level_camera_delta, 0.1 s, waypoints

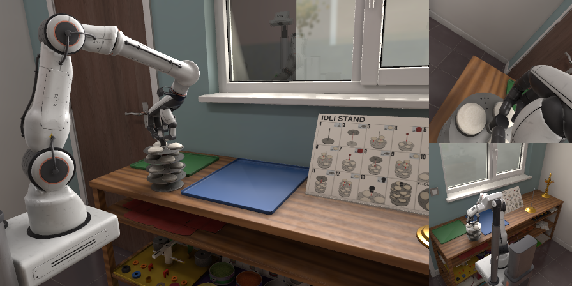R -218 307 1238, -1 100 -1, -76 0 65, 9, tips 25 44 153, 26 89 156, 9 61 101, -14 58 90, -30 56 81. Base. Camera 1312, -1 25 97, 100 6 0

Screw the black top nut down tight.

R500500500500517500491t502517494i502483492m500500495r500500496l501501497 B500500500
